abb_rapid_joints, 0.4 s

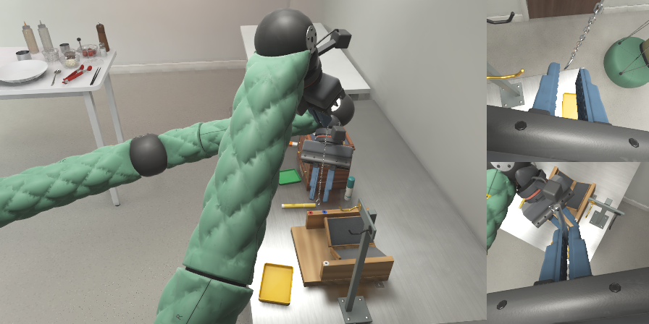R joints 99 -1 -52 61 -116 96 21, 940 195 607, 46 31 -83, 56 -83 0, 4. L joints 86 29 -58 52 -63 109 -80, 969 232 378, -32 -65 -69, -90 44 0, 20. Torso joints 697. Camera 707 -415 981, 11 80 -60, 99 -15 -1
T_ROB_R: MoveAbsJ [99.1,-0.6,-51.9,61.3,-116.2,96.2,21.5], vmax, fine, tool0;
T_ROB_R: g_MoveTo 4.5;
T_ROB_L: MoveAbsJ [86.0,29.0,-58.3,52.2,-63.1,109.3,-80.2], vmax, fine, tool0;
T_ROB_L: g_MoveTo 19.7;
Set_torso [696.6];

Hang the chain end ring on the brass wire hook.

T_ROB_R: MoveAbsJ [99.0,-0.5,-51.9,61.4,-116.2,96.2,21.5], vmax, fine, tool0;
T_ROB_R: g_MoveTo 0.0;
T_ROB_L: MoveAbsJ [86.0,29.0,-58.2,52.3,-63.1,109.3,-80.1], vmax, fine, tool0;
T_ROB_L: g_MoveTo 0.0;
